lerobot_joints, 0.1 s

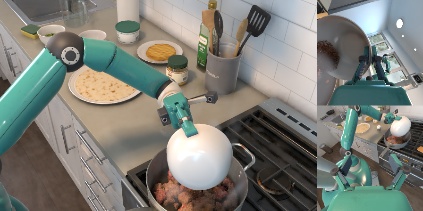R joints -8 -17 115 48 75 101, 294 -64 389, 5 92 -39, 98 -12 -16, 96. L joints 34 32 87 78 97 126, 541 288 266, 36 -91 21, -32 9 94, 5. Torso joints 560. Camera 558 -259 773, -13 77 -62, 99 17 1
{"right_j1.pos": -8.5, "right_j2.pos": -16.8, "right_j3.pos": 115.1, "right_j4.pos": 47.6, "right_j5.pos": 75.5, "right_j6.pos": 100.9, "right_grip.pos": 100, "left_j1.pos": 33.8, "left_j2.pos": 32.5, "left_j3.pos": 86.9, "left_j4.pos": 78.0, "left_j5.pos": 97.3, "left_j6.pos": 126.3, "left_grip.pos": 5, "t1.pos": 559.7}

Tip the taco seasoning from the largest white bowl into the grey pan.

{"right_j1.pos": -8.4, "right_j2.pos": -16.9, "right_j3.pos": 115.1, "right_j4.pos": 47.6, "right_j5.pos": 75.6, "right_j6.pos": 100.8, "right_grip.pos": 100, "left_j1.pos": 35.6, "left_j2.pos": 35.8, "left_j3.pos": 86.0, "left_j4.pos": 82.3, "left_j5.pos": 102.0, "left_j6.pos": 127.0, "left_grip.pos": 0, "t1.pos": 559.8}
